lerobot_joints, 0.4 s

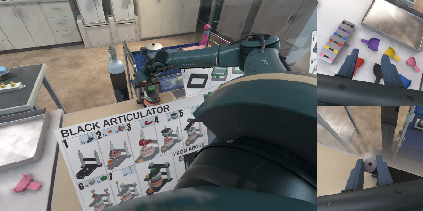R joints 77 76 -95 91 -116 30 31, 570 -464 1000, 72 1 -70, 1 -100 0, 23. L joints 84 81 -79 105 -98 52 12, 541 388 1139, 68 -19 -71, -26 -97 0, 43. Torso joints 485. Base. Head -49 43. Camera 83 -62 1418, 48 -55 -69, -75 -66 0
{"right_j1.pos": 77.3, "right_j2.pos": 76.1, "right_j3.pos": -95.3, "right_j4.pos": 91.5, "right_j5.pos": -116.4, "right_j6.pos": 29.7, "right_j7.pos": 30.9, "right_grip.pos": 21, "left_j1.pos": 84.4, "left_j2.pos": 80.6, "left_j3.pos": -78.7, "left_j4.pos": 105.1, "left_j5.pos": -97.6, "left_j6.pos": 51.7, "left_j7.pos": 12.0, "left_grip.pos": 39, "t1.pos": 484.8, "forward.pos": 0.0, "left.pos": 0.0, "turn_left.pos": 0.0, "pan.pos": -48.8, "tilt.pos": 43.3}

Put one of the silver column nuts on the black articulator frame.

{"right_j1.pos": 77.0, "right_j2.pos": 76.1, "right_j3.pos": -95.4, "right_j4.pos": 91.4, "right_j5.pos": -116.6, "right_j6.pos": 29.6, "right_j7.pos": 31.0, "right_grip.pos": 0, "left_j1.pos": 84.4, "left_j2.pos": 80.5, "left_j3.pos": -78.7, "left_j4.pos": 105.1, "left_j5.pos": -97.6, "left_j6.pos": 51.8, "left_j7.pos": 12.0, "left_grip.pos": 39, "t1.pos": 484.7, "forward.pos": 0.0, "left.pos": 0.0, "turn_left.pos": 0.0, "pan.pos": -48.7, "tilt.pos": 43.3}
